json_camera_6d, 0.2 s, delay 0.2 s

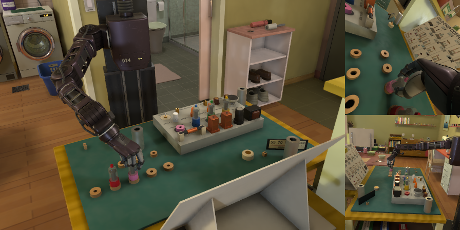R -126 156 896, 4 87 48, 95 11 -28, 22, tips 13 21 105, 20 56 105, 5 56 105, -8 34 55, -18 33 50. Base. Camera 640, -4 -87 -49
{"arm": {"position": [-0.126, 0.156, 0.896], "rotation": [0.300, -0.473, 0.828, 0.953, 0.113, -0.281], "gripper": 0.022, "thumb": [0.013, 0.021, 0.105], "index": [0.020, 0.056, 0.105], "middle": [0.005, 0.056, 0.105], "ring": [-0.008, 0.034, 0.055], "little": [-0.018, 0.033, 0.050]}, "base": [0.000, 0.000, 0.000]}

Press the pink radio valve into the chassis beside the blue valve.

{"arm": {"position": [-0.126, 0.131, 0.885], "rotation": [0.300, -0.473, 0.828, 0.953, 0.113, -0.281], "gripper": 0.004, "thumb": [0.016, 0.054, 0.089], "index": [0.018, 0.039, 0.099], "middle": [0.005, 0.040, 0.097], "ring": [-0.008, 0.034, 0.052], "little": [-0.017, 0.033, 0.047]}, "base": [0.000, 0.000, 0.000]}
